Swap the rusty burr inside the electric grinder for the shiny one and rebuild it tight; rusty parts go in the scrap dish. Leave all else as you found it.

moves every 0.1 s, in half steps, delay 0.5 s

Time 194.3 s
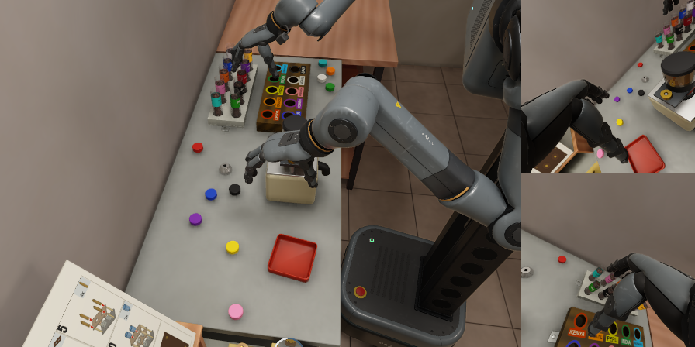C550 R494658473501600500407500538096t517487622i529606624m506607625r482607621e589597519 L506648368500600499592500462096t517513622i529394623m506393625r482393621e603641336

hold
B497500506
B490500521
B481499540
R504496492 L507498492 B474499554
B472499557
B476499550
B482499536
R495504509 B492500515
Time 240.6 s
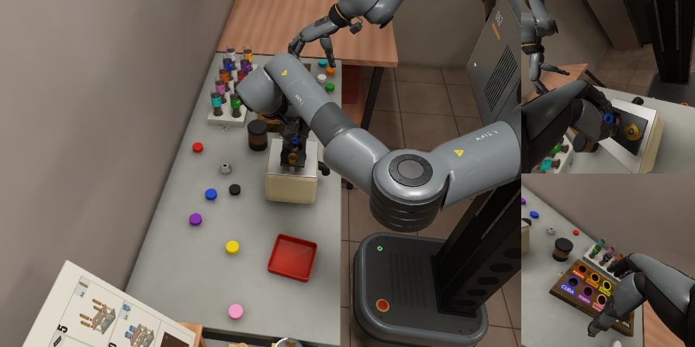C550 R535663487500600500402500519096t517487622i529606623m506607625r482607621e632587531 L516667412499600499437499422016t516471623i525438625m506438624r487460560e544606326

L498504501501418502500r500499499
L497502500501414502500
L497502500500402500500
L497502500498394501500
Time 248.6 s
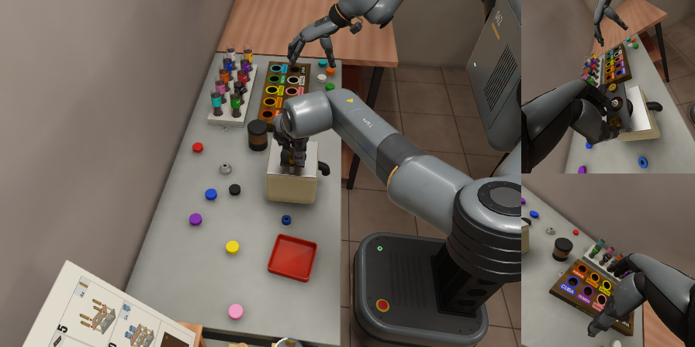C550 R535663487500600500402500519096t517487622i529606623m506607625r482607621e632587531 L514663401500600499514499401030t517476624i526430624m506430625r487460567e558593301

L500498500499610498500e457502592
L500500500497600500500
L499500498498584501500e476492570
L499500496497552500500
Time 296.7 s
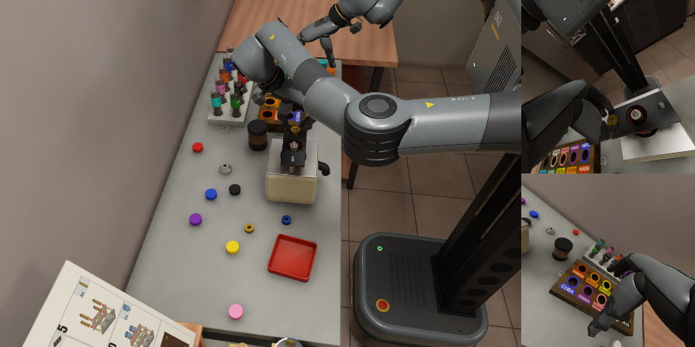C550 R535663487500600500402500519096t517487622i529606623m506607625r482607621e632587531 L518667425500600501400500495025t516474623i525433624m506433624r487460567e539603353

Lt501497500i500500499m500501500
L499500498500494500500t501490499i500503499m500503499r500500498
R500500500 L498502501500468500500t502483496i500506498m500506497r500500497
L501502502500438500500t502482495i499508498m500507496
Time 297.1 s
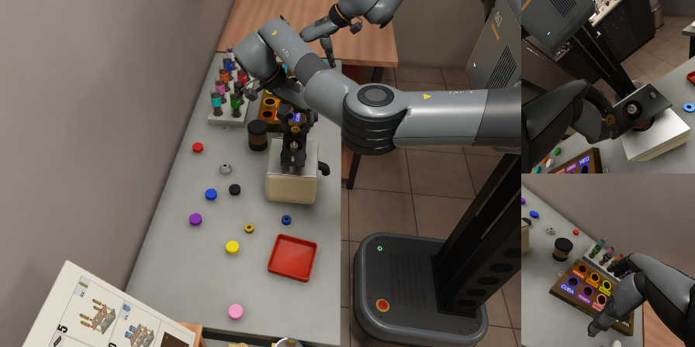C550 R535663487500600500402500519096t517487622i529606623m506607625r482607621e632587531 L518668424500600500401500511021t516474623i525437624m506437624r487460567e539603358

L503502500501412502500t502483495i499510497m500509496r500500497e500498422
L503502500501398502500r500500497
L501502502500392500500m500508497e514488398
L501502502502392499500r500500497
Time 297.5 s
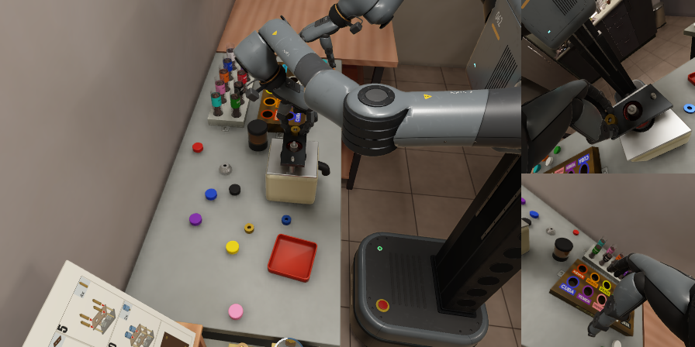C550 R535663487500600500402500519096t517487622i529606623m506607625r482607621e632587531 L518668424499600500400499507019t517473623i525438624m506438625r487460566e539603358

L500504500501392502500e522464412
L498504501501394502500e523444432
L497504500501408502500t503483495r500499497
L497504500501424502500
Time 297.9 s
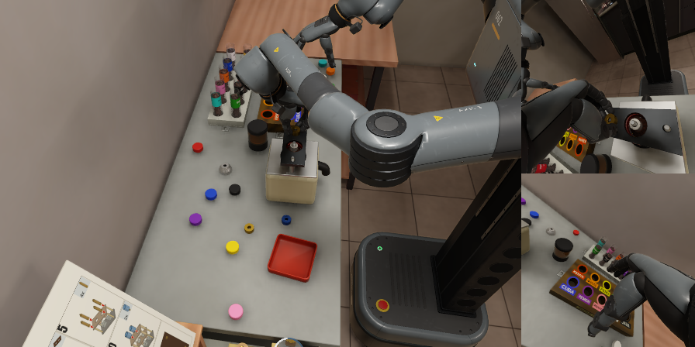C550 R535663487500600500402500519096t517487622i529606623m506607625r482607621e632587531 L518668424499600499418499443016t516472623i525439624m506439624r487460562e539603343

L500504500500430500500e512490476
L500506500500428500500e511550469
L500506500501422502500r500499499e515592471
L499504498501412502500e511596489
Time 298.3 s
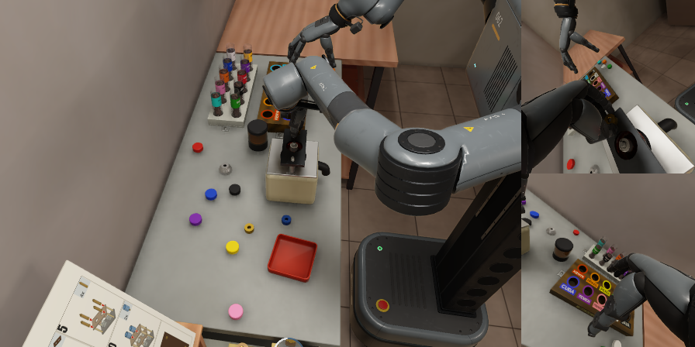C550 R536663487500600500402500519096t517487622i529606623m506607625r482607621e632587531 L517668425500600499483499402016t516472623i525439624m506439624r487460560e543595325

L497504500500402503500
L497504500498394501500
L497502500498390501500
L497502500498390501500t503488497i500506498m500506498
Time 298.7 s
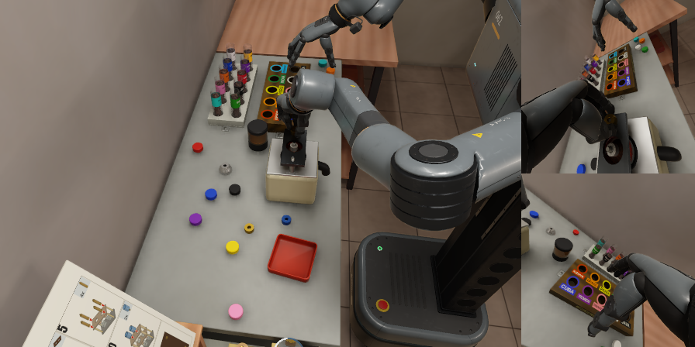C550 R535664487500600500402500519096t517487622i529606623m506607625r482607621e632587531 L517668425501600499536499407016t515472623i525439624m506439624r487459557e546594319

L499502498497402502500t501496499i500502499m500502499e481534580
L499500498497424502500t500501500i500499500m500499500
L499498498497456502500t500501500i500499500m500499500
L499496498497492502500t500502500i500498500m500498500
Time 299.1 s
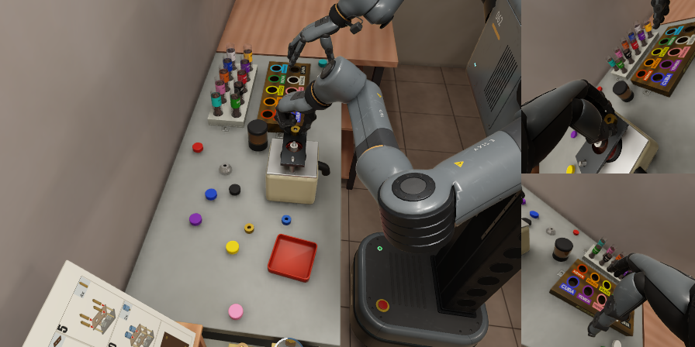C550 R535663487500600500402500519096t517487622i529606623m506607625r482607621e632587531 L517668424502600501589499455016t515472623i525439624m506439624r486458556e547611320

L499496498497530500500i500498500
L500496500499560498500
L502496499500586500500m500499500e513466426
L502498499500602500500
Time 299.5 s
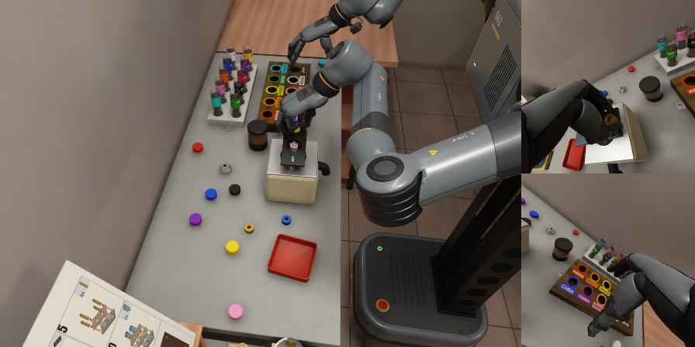C550 R535663487500600500402500519096t517487622i529606623m506607625r482607621e632587531 L517668424501600501599499517019t515473623i525438624m506438624r486458556e543619336

L502496499500610500500t501499500i500498500m500497500r500501503
L502496499500610497500r500502506e517448446
L501496502502600499500i500497500r500502507e507438469
L500498500502588499500t501500500m500499500r500501506
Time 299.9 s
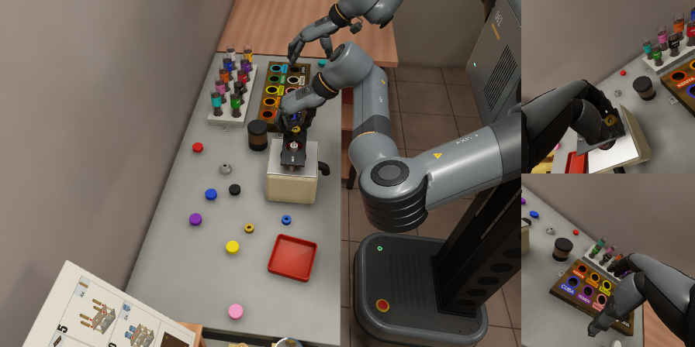C550 R535663487500600500402500519096t517487622i529606623m506607625r482607621e632587531 L517667425501600500599499488022t515475623i525436624m506436624r486458556e544617332

L499498498500584500500r500500505
L497498500500582500500i500500501
L500498500500580497500
L500498500500582497500e481502540
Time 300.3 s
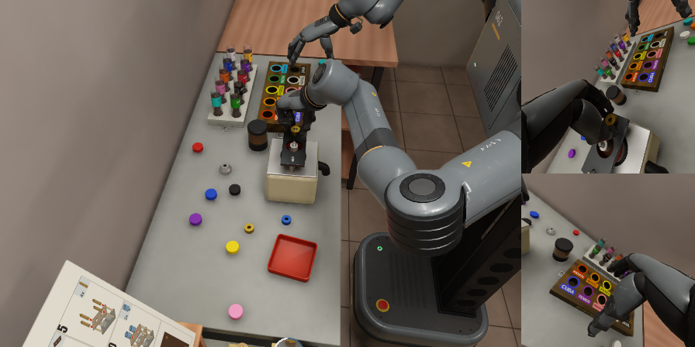C550 R535663487500600500402500519096t517487622i529606623m506607625r482607621e632587531 L517666424501600499561499421024t516474623i525434624m506434624r487459560e547608318

L501498502499588498500
L503498500499596498500e476526567
L503498500500604497500
L500498500499608498500
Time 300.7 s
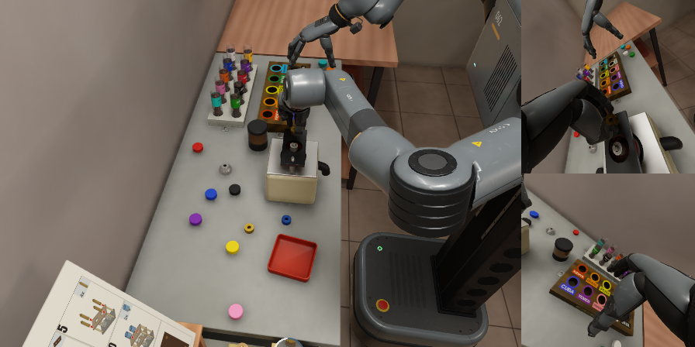C550 R535663487500600500402500519096t517487622i529606623m506607625r482607621e632587531 L517666424500600499504499400025t516474623i525432625m506433624r487460566e546598318

L502502499499610498500e482512608
R500500500 L500502497497604500500
L500502497497588500500
L500504497497568500500t500497501i499506500m500504501
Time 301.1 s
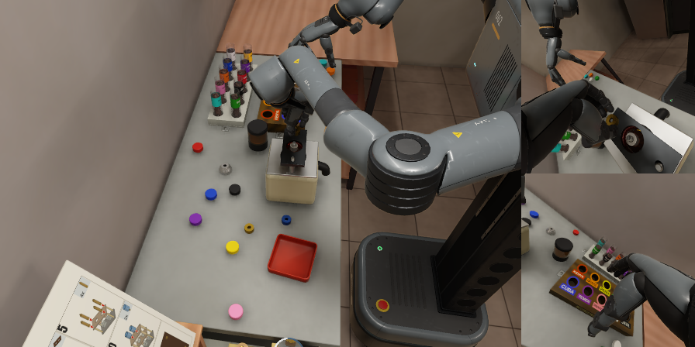C550 R535663487500600500402500519096t517487622i529606623m506607625r482607621e632587531 L517666424499600499441499420025t516474623i525433625m506433624r487460566e542600329

L499508496498542501500t500496501
L499508496498520501500t500499500i499507499m500505500
L499506498t500501500i500502500m500506500
Li500501499m500506499
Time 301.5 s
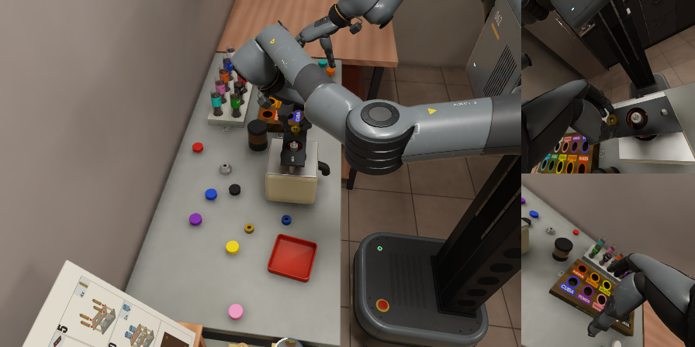C550 R535664487500600500402500519096t517487622i529606623m506607625r482607621e632587531 L518666424500600501401500484025t516474623i525433625m506433624r487460566e539604349

L500502500498500501500t501493499i500504499m500502499
Lt502485497i499507498m500504498r500500498
L497502500500488500500t502478494i499510497m500507496r500500497e500492490
L500502500500458500500t502484496i499508498m500506498
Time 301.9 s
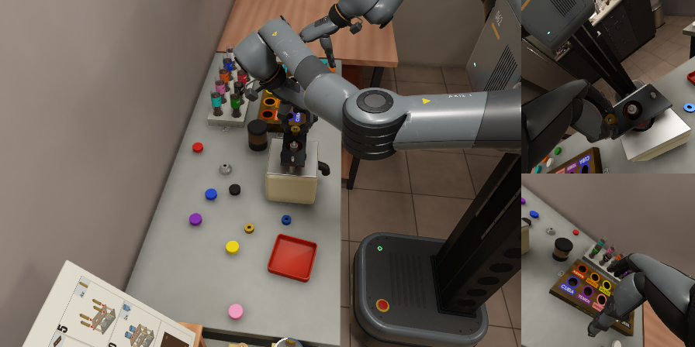C550 R535663487500600500402500519096t517487622i529606623m506607625r482607621e632587531 L518668424500600501401500511020t516474624i525438625m506437625r487460566e539605358

L501502502500430500500m500506497r500500497
L501502502501406502500t502483495i499509497m500507497r500500497e500498419
L501502502501394502500t502481494i499510496m500508496
L501502502502390499500r500500497
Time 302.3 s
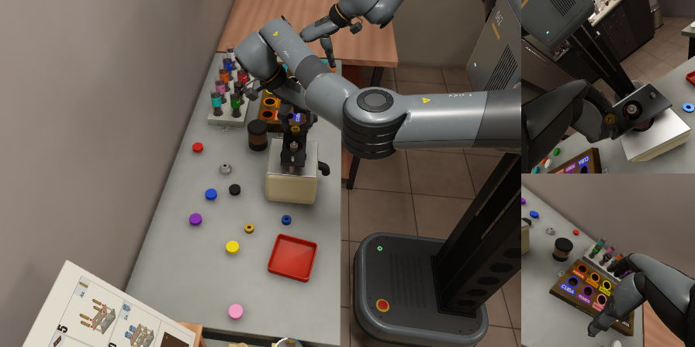C550 R535663487500600500402500519096t517487622i529606623m506607625r482607621e632587531 L518668424499600500401499511017t516473624i525439625m506439625r487460566e539605358

L498504501502390499500e520480406
R501500502 L498504501501392502500m500507497r500499497
L498504501500396503500e522450434
L497504500501410502500e518448455
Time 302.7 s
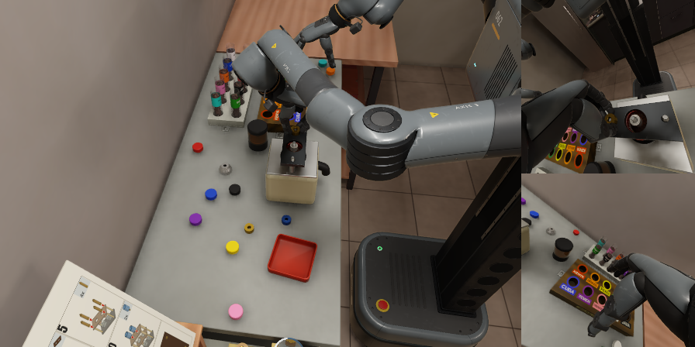C550 R535664487500600500402500519096t517487622i529606623m506607625r482607621e632587531 L518668424499600499410498456016t516472624i525439625m506439624r487460562e539604347

L497504500503422500500i499510497r500499498
L498504501503428500500e514522469
R496500498 L500504500500424500500e517580469
R496500498 L498504501501414502500e517602479
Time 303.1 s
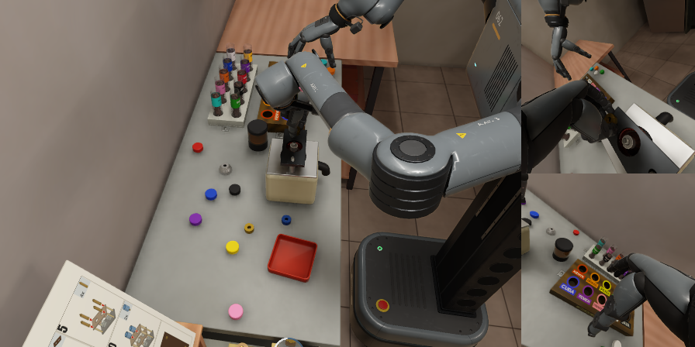C550 R536663487500600500402500519096t517487622i529606623m506607625r482607621e632587531 L517668424500600498470498405016t516472623i525439624m506439624r487459559e543600327

L497504500500404503500e510592503
L497502500500394503500
L497502500500390503500
L497502500500388503500t503482495r500499500e481546573
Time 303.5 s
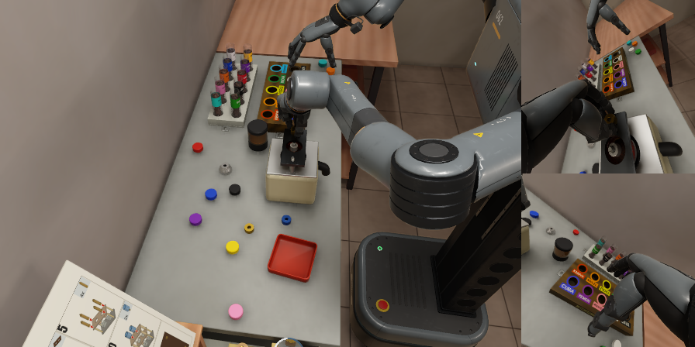C550 R536663487500600500402500519096t517487622i529606623m506607625r482607621e632587531 L517668425501600499527499404016t516472623i525439624m506439624r487458556e546594319

R500500500 L496502498500398503500t501491498i500505499m500504499
L496502498498410501500t500501500i500499500m500499500r500501500
L499500498498438501500r500501500
L499498498t500501500i500498500m500498500
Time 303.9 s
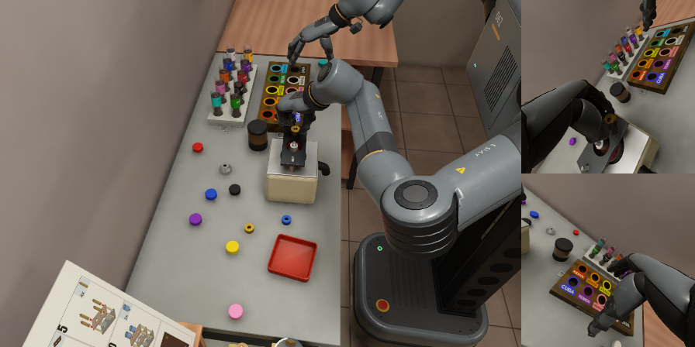C550 R535663487500600500402500519096t517487622i529606623m506607625r482607621e632587531 L517668424501600500584499446016t515472623i525439624m506439624r487458556e548613319

L499496498497512500500t501501500i500498500m500498500
L500496500497544500500t501502500i500497500m500498500e500476462
L500496500500574500500m500498500
L502496499500596500500
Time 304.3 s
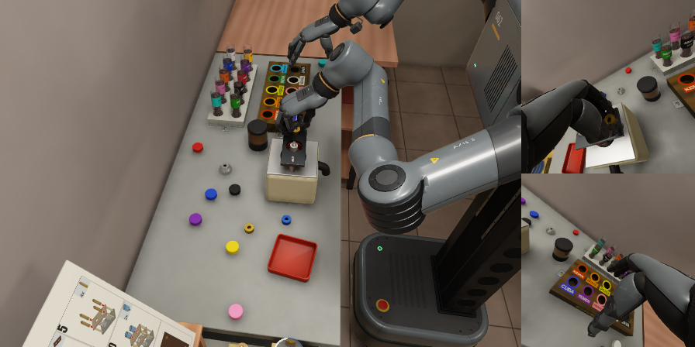C550 R535663487500600500402500519096t517487622i529606623m506607625r482607621e632587531 L517668424501600501599499513019t515474624i525438625m506438624r487458556e545622334

L502496499500608500500t500499500i500498500m500498500r500501503e520456418
L503496500500610497500t500498500i500498500r500501505
L501496502500608497500t501498500r500502506
L501498502502604499500m500499500r500501506e498424481
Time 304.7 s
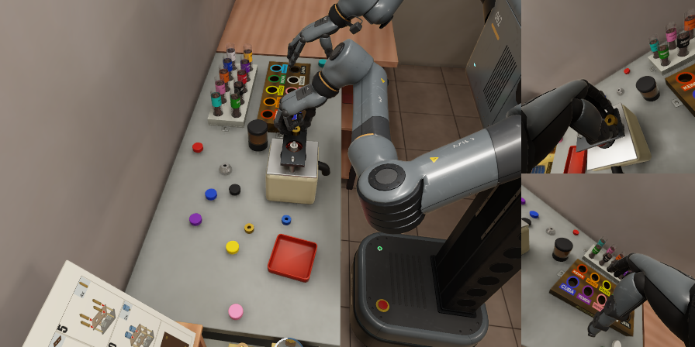C550 R535663487500600500402500519096t517487622i529606623m506607625r482607621e632587531 L517667425501600500600499497024t516476624i525436625m506435624r487458556e544621334

L500498500502596499500r500500505e485398507
L499496498502584499500
R501500502 L497496500502578499500r500500502
L500498500500580497500
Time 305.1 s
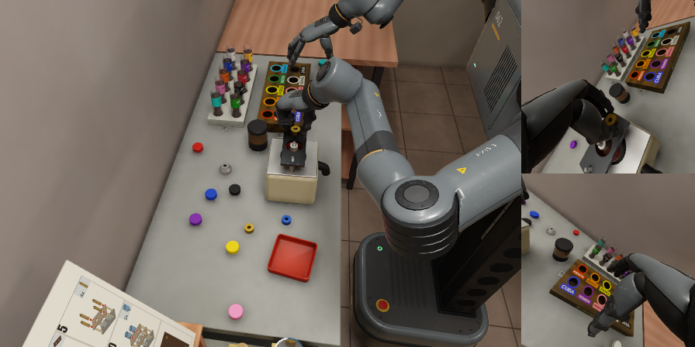C550 R535663487500600500402500519096t517487622i529606623m506607625r482607621e632587531 L517667424501600499569498427025t516475624i525433625m506433624r487459560e548612319

L502496499500588497500r500500501
L503498500502596499500e476530564
L503498500502604499500
L501498502499610498500
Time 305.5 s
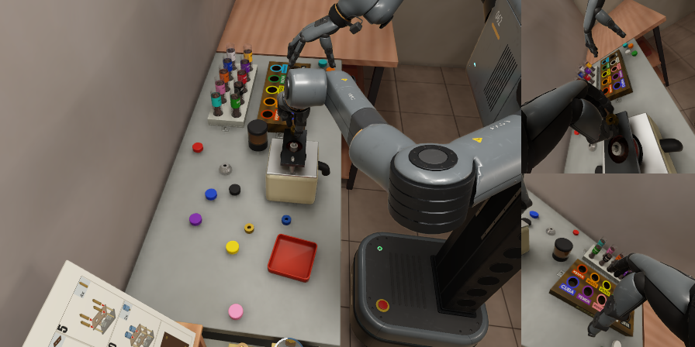C550 R535663487500600500402500519096t517487622i529606623m506607625r482607621e632587531 L517667424500600499508499400025t517474624i525433625m506433624r487460565e546596319

L500500500497610500500e481512606
L500500500497606500500
L500500497497592500500
R499498498 L499502496497572500500t500496500i500503500m500503500
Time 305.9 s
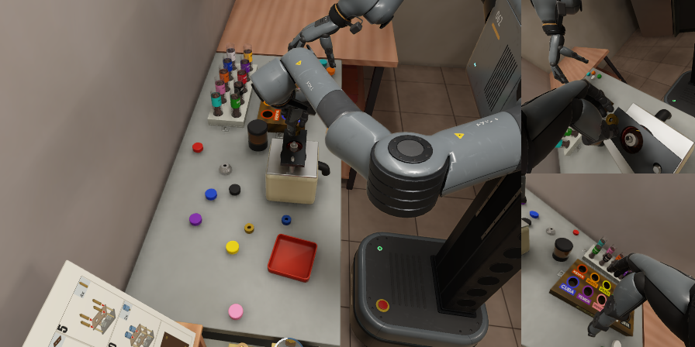C550 R535663487500600500402500519096t517487622i529606623m506607625r482607621e632587531 L517666424499600500444500417025t517474624i525433625m506433624r487460566e542600328

L499508496497546500500t500495500i500505500m500505500
L499510498498524501500t500495500
Lt500501500i500505500m500505500
Lt500499500i500501500m500500501
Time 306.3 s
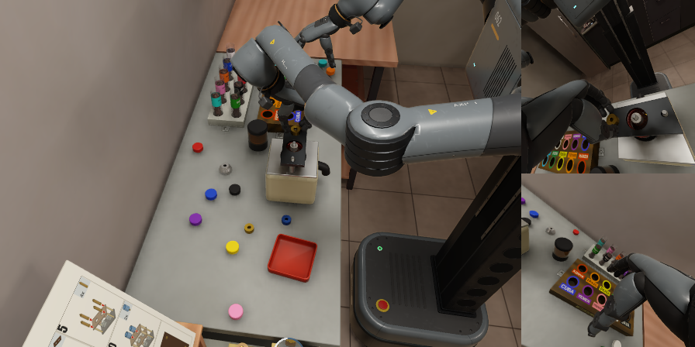C550 R535664487500600500402500519096t517487622i529606623m506607625r482607621e632587531 L518666425500600501402500482025t517474624i525433625m506433624r487460567e539604349

Lt501491498i500504499m500503499r500500499
Lt502483495i500506497m500505497r500500497
Lt502479494i499509497m500508496
Lt502481494r500500497
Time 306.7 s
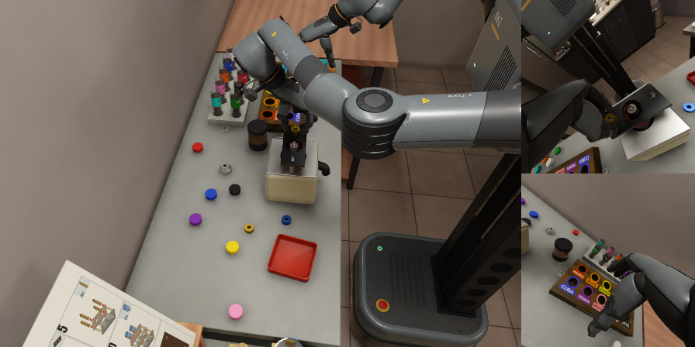C550 R535663487500600500402500519096t517487622i529606623m506607625r482607621e632587531 L517668424500600500401500512019t517472624i525436625m506437625r487460567e539605358

R503500500 L503500500500480500500i499510497r500500497e497496490
L503502500500450500500r500500497
L504502502500422500500m500508497r500500497
L504502502501402502500e503494409
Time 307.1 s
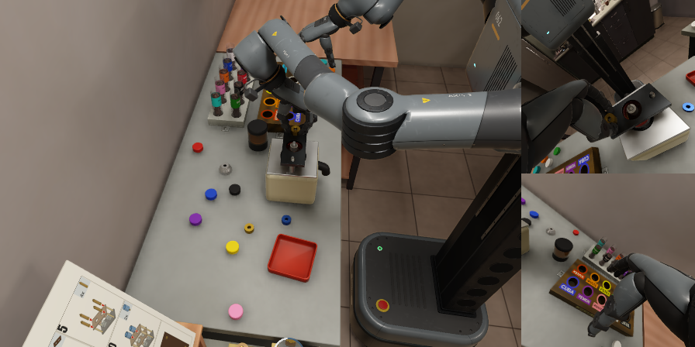C550 R535663487500600500402500519096t517487622i529606623m506607625r482607621e632587531 L517668424499600500401499511016t517470624i525437624m506437624r487460565e539605358

L502502503501392502500r500499497
L502502503502390499500
L502502503502390499500e523480406
L500504503501392502500t502481494r500499498e523456422
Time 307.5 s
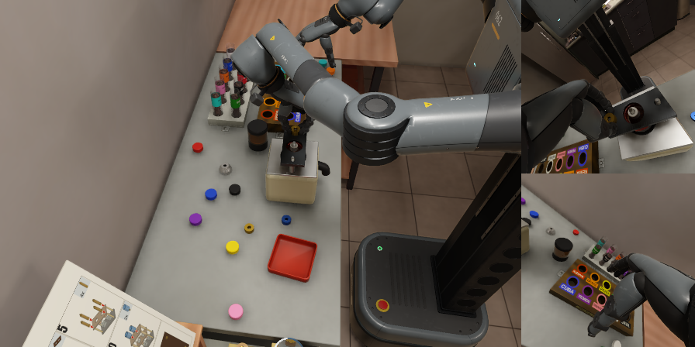C550 R535663487500600500402500519096t517487622i529606623m506607625r482607621e632587531 L517668424499600499401499487016t517470623i525438624m506438624r487460561e539605354

L500504503501402502500e520444444
L498504501501416502500
L498504501501426502500e513482472
Re499502498 L500504503501426502500e515536468
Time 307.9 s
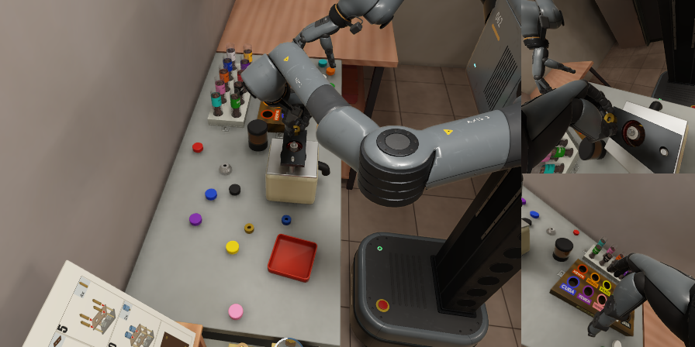C550 R535663487500600500402500519096t517487622i529606623m506607625r482607621e632587531 L517668424500600499440499420016t516471623i525438624m506438624r487459558e541603334

L500504503501420502500e516586472
L498504501501412502500e516604485
L497502500501402502500
L496502501501392502500
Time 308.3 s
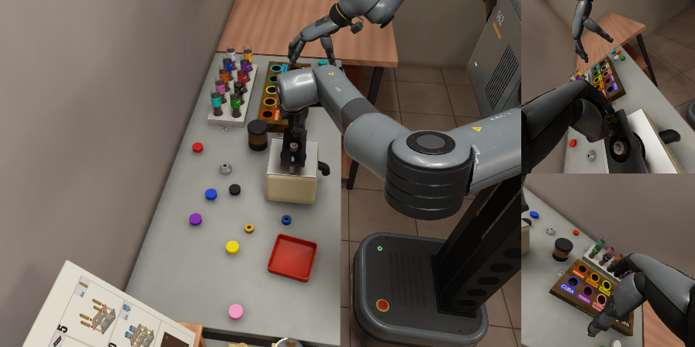C550 R536663487500600500402500519096t517487622i529606623m506607625r482607621e632587531 L517668424500600498505498400016t516471623i525438624m506438624r487458556e545593322

L496502501500388503500
R497500500 L497502500500388503500t503484496i500506499m500506498r500499500
L496502498500400503500t501494499i500502499m500502499e483536582
L496500498497418502500t500501500i500499500m500499500r500501500
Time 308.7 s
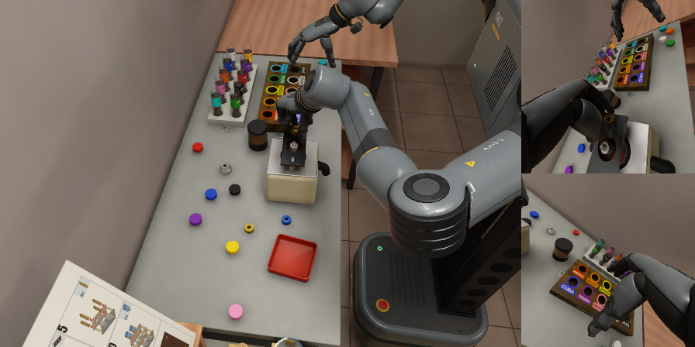C550 R535663487500600500402500519096t517487622i529606623m506607625r482607621e632587531 L518668424501600499561499421016t515471623i525439624m506438624r487458556e548606317

R500500500 L497498500496452501500t500501500r500501500
L499496498498484501500t500501500i500498500m500498500
L499496498500522500500t501502500i500497500m500498500
L500496497500554500500m500498500
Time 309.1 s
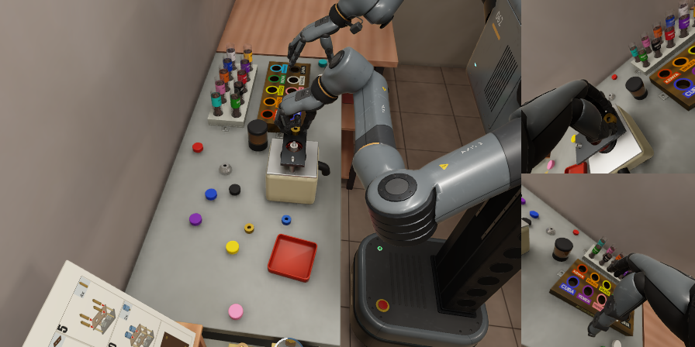C550 R535663487500600500402500519096t517487622i529606623m506607625r482607621e632587531 L517668424501600501599499490016t515471623i525438625m506438624r486457556e546619328

L502498499500582500500m500498500e510464429
L502498499499600498500t500500499
L500496500499608498500
L501496502502610499500i500499500m500499500r500501503
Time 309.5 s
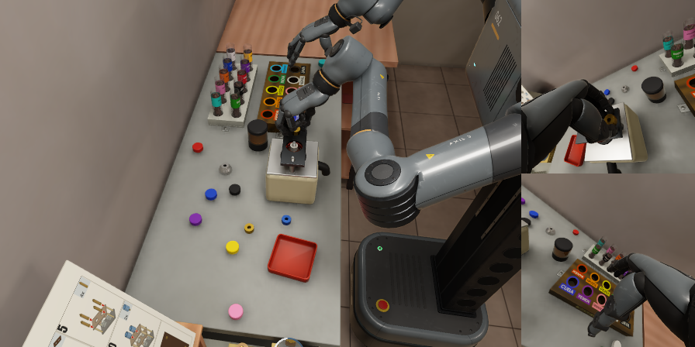C550 R535663487500600500402500519096t517487622i529606623m506607625r482607621e632587531 L517667425501600501599499516021t515474624i525437624m506436624r487458556e544623338

R501500502 L502496503502606499500t501499500r500501505e508440461
L503496500502602499500i500498500r500501507e493412491
Re503500500 L500496500502592499500r500501506e485404514
L497496500502582499500r500500505
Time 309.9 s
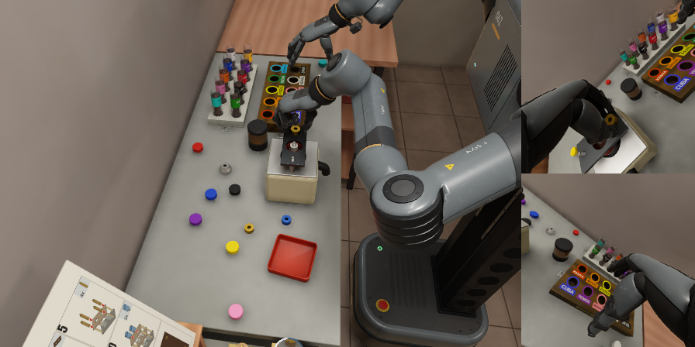C550 R535663487500600500402500519096t517487622i529606623m506607625r482607621e632587531 L517667424501600499589499455024t516475623i525435624m506434624r487458556e546616324

L497498500500576500500r500500503
L502498499499582498500
L502498499500590497500
L503498500500598497500e476532570
